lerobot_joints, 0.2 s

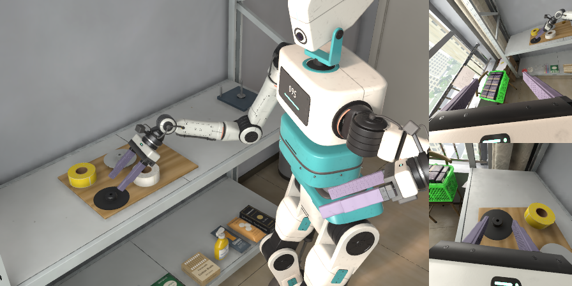R joints 18 9 4 86 -155 58 -23, 651 -264 811, 75 20 -63, 26 -96 0, 68. L joints 95 137 -59 116 -40 74 -63, 274 472 1226, 79 -35 -50, -57 -73 -39, 128. Torso joints 377. Base. Camera 727 1168 1904, -24 -80 -56, -96 29 0
{"right_j1.pos": 18.3, "right_j2.pos": 8.7, "right_j3.pos": 4.0, "right_j4.pos": 86.3, "right_j5.pos": -154.6, "right_j6.pos": 57.6, "right_j7.pos": -23.1, "right_grip.pos": 53, "left_j1.pos": 94.8, "left_j2.pos": 136.9, "left_j3.pos": -59.4, "left_j4.pos": 115.9, "left_j5.pos": -39.6, "left_j6.pos": 73.6, "left_j7.pos": -63.1, "left_grip.pos": 100, "t1.pos": 376.6, "forward.pos": 0.0, "left.pos": 0.0, "turn_left.pos": 0.0}

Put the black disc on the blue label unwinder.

{"right_j1.pos": 18.3, "right_j2.pos": 8.7, "right_j3.pos": 4.0, "right_j4.pos": 86.2, "right_j5.pos": -154.7, "right_j6.pos": 57.5, "right_j7.pos": -23.1, "right_grip.pos": 53, "left_j1.pos": 94.8, "left_j2.pos": 136.9, "left_j3.pos": -59.4, "left_j4.pos": 115.9, "left_j5.pos": -39.6, "left_j6.pos": 73.6, "left_j7.pos": -63.1, "left_grip.pos": 100, "t1.pos": 376.6, "forward.pos": -0.2, "left.pos": 0.0, "turn_left.pos": 0.0}
